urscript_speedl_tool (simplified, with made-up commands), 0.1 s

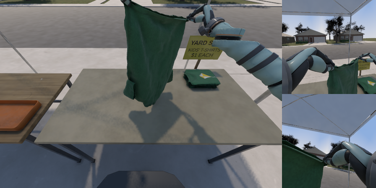R 216 110 565, -54 34 77, 26 -80 54, 0, tips 11 37 104, 18 37 104, 3 38 105. L -39 35 387, 70 60 39, 21 34 -92, 0, tips 11 -34 105, 18 -40 105, 3 -42 106. Base. Head 0 41. Camera 587, 0 74 67, 100 0 0

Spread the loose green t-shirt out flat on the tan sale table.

right: speedl(in_tool([0.017, 0.056, 0.016, 0.11, -0.10, -0.28]), a=5)
right: rq_move(255)
right: set_thumb([0.000, 0.000, 0.000])
right: set_index([0.000, 0.000, 0.000])
right: set_middle([0.000, 0.000, 0.000])
left: speedl(in_tool([0.008, 0.031, 0.010, -0.09, 0.17, -0.01]), a=5)
left: rq_move(255)
left: set_thumb([0.000, 0.000, 0.000])
left: set_index([0.000, 0.000, 0.000])
left: set_middle([0.000, 0.000, 0.000])
set_base([0.000, 0.000, 0.00])
set_head([0.00, 0.00])
